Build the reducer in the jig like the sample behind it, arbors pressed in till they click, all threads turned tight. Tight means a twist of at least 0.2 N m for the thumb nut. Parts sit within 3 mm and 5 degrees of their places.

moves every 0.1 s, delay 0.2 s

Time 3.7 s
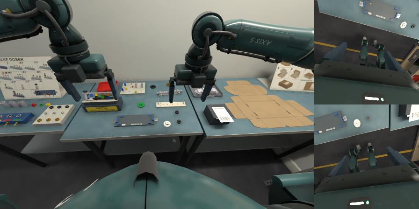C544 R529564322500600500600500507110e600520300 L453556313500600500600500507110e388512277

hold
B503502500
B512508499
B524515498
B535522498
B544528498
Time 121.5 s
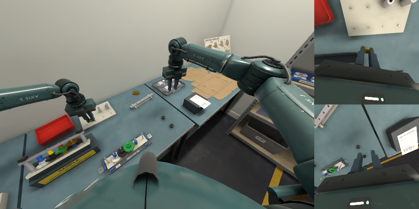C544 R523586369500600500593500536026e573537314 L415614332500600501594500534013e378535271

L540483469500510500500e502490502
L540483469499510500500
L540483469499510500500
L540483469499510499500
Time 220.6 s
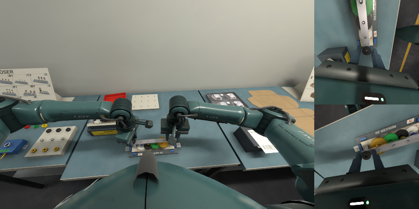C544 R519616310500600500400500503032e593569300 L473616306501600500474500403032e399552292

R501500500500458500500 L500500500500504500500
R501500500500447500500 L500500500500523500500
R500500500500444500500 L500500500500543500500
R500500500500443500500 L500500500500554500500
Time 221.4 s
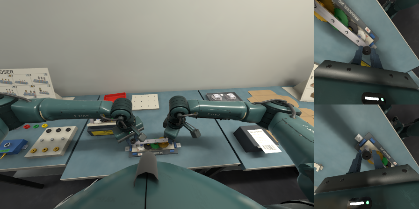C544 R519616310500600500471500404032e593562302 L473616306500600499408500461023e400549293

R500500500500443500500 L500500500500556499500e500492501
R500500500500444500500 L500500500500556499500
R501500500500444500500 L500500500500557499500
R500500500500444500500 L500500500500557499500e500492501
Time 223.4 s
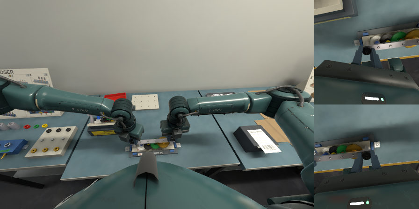C544 R519616310500600501600500496023e593553305 L473617306500600499587499451023e403535296

R500501501500556500500 L500501501500553500510
R500501501500557500500 L500501501500534500509
R500501500500557501500e500505498 L500500500500510500500
R500501500500556501500 L500499500500480500500
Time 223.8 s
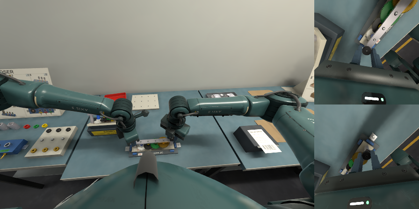C544 R519616310501600500566500425023e593557304 L473617306500600499537499407032e403534296

R500501500500556500500 L500499500500457500500
R499501501500556500500 L500500500500446500500
R499501501500557500500 L500501500500443500500e498504499
R499501500500557500500 L500501500500443500500
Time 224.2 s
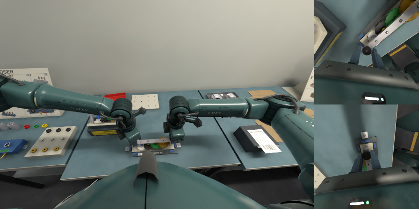C544 R519616310501600500492500400023e593560303 L472617306501600499575499434032e403535295

R499501500500556500500 L500500500500444500500
R499501500500556500500 L500500500500444500500
R499501500500556500500 L500500500500443500500
R499501500500556500500 L500500500500443500500e499502500
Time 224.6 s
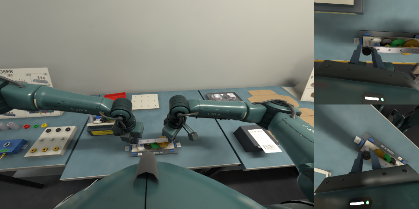C544 R519615310501600500422501437023e593564302 L473616306501600500600499509032e402537295

R499501500500556500500 L500500500500443500500
R499501500500557500500 L500500500500444500500
R499500500500557500500 L500500500500444500500
R499500500500556500500 L500500500500444500500
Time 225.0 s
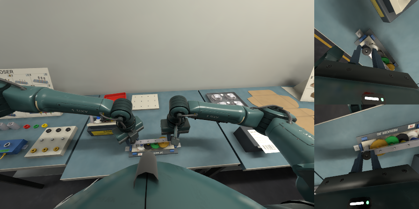C544 R519616310500600500401500513023e592569300 L473617306501600500562500579032e401539295

R499500500500552500510 L500500500500443500500
R499500500500534500509 L500500500500443500500e499505499
R500500500500510500500 L500500500500443500500
R500501500500480500500 L500500500500444500500
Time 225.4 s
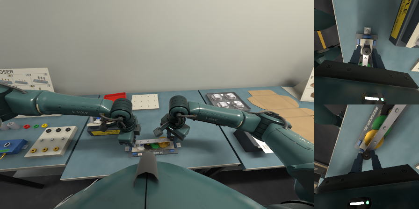C544 R519616310500600500432500573032e592574298 L473617306500600500485500599032e401542294

R500501500500457500500 L500501500500444500500
R500500501500446500500 L500500500500443500500e500506499
R501500500500444500500 L500500500500443500500
R501500500500443500500 L500500500500444500500
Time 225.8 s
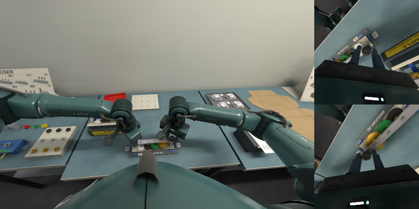C544 R519616310500600500406500533032e592571299 L473617306501600500418501558032e400545293

R500499500500444500500 L500500500500444500500e498507498
R500500500500444500500 L500500500500443500500
R500500500500444500500 L500500500500443500500
R500500500500443500500 L500500500500444500500e498506498
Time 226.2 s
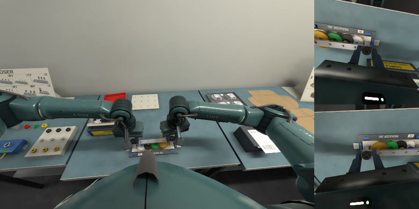C544 R519616310501600500411501455032e593566301 L473617306501600500402501480032e400548293

R500500500500443500500 L500500500500444500500
R500500500500444500500 L500500500500443500500
R500500500500444500500 L500500500499447500468e499507498
R500500500500444500500 L500500500499466500500
